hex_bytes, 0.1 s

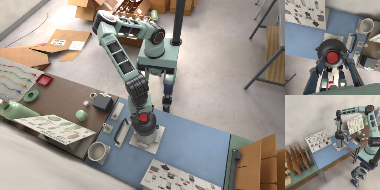R -63 717 288, -1 100 0, -100 -1 -8, 59. Base. Camera 1071, -8 86 50, 100 9 0

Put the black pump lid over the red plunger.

8007FE7F57FD803AA2A73800800800
